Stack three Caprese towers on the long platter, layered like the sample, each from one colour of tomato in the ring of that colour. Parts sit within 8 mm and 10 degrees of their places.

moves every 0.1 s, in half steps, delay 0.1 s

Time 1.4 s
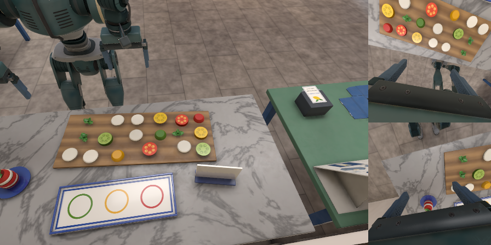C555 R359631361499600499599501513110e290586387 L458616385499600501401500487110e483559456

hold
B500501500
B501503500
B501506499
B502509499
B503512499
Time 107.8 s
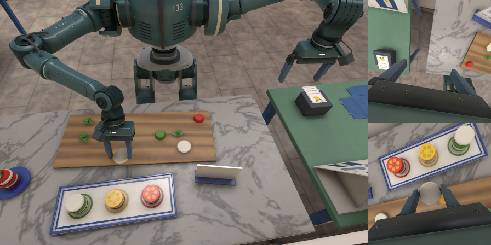C555 R450661316502591458400500496055e389601380 L599616372499600501400499494110e610571445

R495512404498488500500
R496510428498490500500
R497508456
R499504480
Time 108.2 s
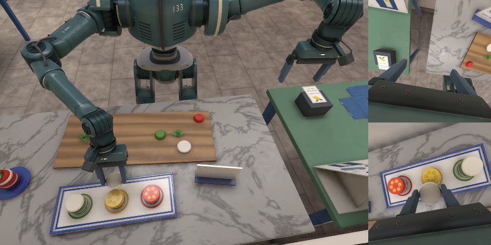C555 R449663299505591458401500488055e397604377 L600616371499600501400499494110e610571445

hold
hold
hold
R498504488500498500500
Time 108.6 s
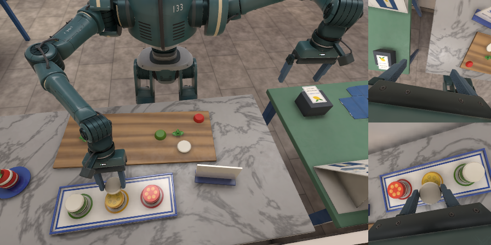C555 R449663297505590458401500488055e397604376 L599616372499600501400499494110e610571445

R499510476
R499518470
R499522470
R497524476
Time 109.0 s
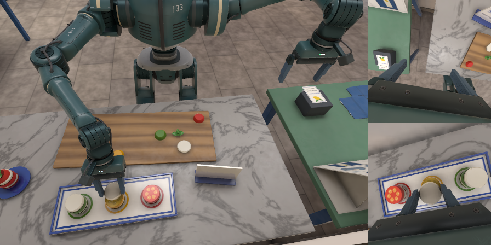C555 R449666292506591458401500487055e402607375 L599616371499600501400499494110e610571445

R498524486
R500518494
R500510498
R500506500
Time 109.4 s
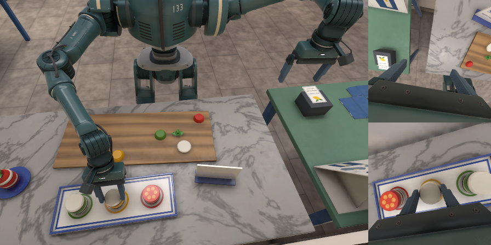C555 R448670290506590458401500487055e404609374 L599616372499600501400499494110e610571445

R500504502500500500515
hold
hold
hold
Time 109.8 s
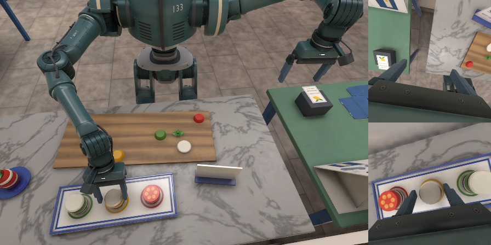C555 R449671290506591458401500487070e404609375 L599616371499600501400499494110e610571445

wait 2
R500486500
R504470502
R525456521500498500500
R549452542502496500500
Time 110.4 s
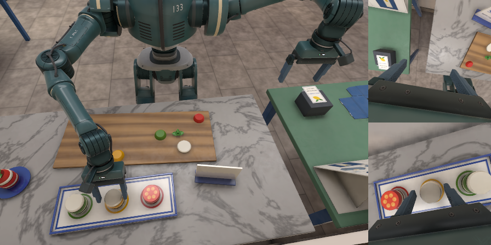C555 R450665291506590458401500486070e403606375 L599616371499600501400499494110e610571445

R570466560502494500500
R582482571500494500500
R588498577500492500500
R586500577500492500500
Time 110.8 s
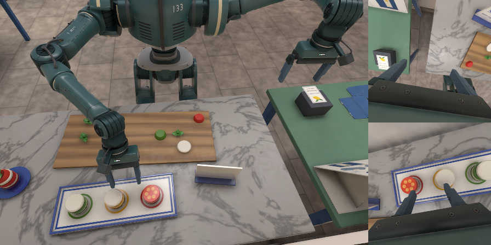C555 R464661303507591458401500483070e403603374 L599616372499600501400499494110e610571445

R586502577502492500500
R588504577502494500500
R588506577502494500500e544494489
R588508577500492500500e548494492
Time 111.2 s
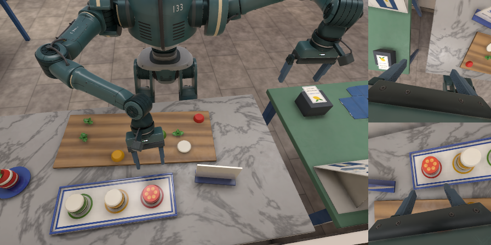C555 R482661319509591459402500478070e410602373 L599616372499600501400499494110e610571445

R586506577500492500500e554496492
R584512577502492500500
R576528566502494500500
R562548554500494500500
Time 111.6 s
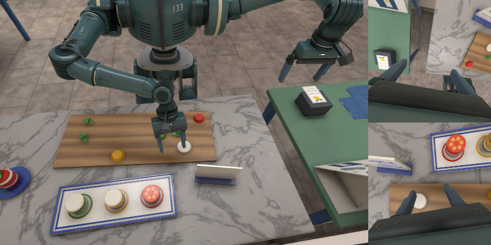C555 R499663335511591460404500472070e422603371 L599616372499600501400499494110e610571445

R539560535
R517558517
R502546504
R500530500
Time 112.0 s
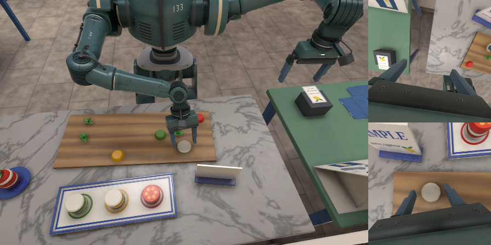C555 R506675341512591460404500471070e427609372 L599616372499600501400499494110e610571445

R500514500
hold
hold
R500504500
R500508500
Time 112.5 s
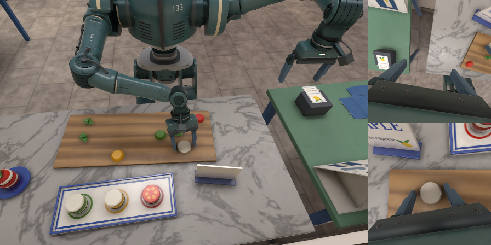C555 R506678341512591460404500471070e427610372 L599616372499600501400499494110e610571445

R498508502
R498506500
R500504500
hold
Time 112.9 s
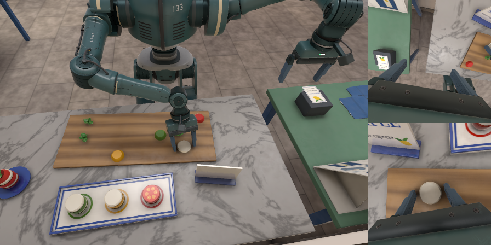C555 R506679341512591460404500471070e427611372 L599616372499600501400499494110e610571445

hold
R500500500500500500484
hold
hold
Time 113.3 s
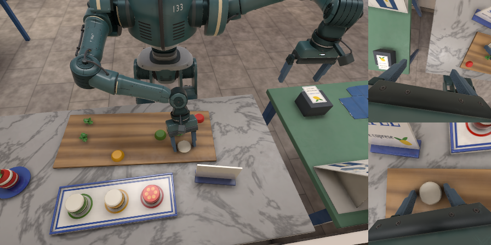C555 R506679342512591460404500471060e427611372 L599616372499600501400499494110e610571445

hold
hold
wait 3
R500486500
R498470498
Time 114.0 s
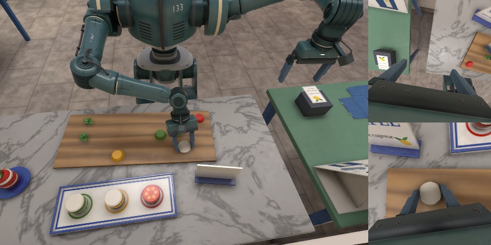C555 R506679342512591460404500471055e427611372 L599616371499600501400499494110e610571445

R496442492
R491426484
R475430457
R458452431
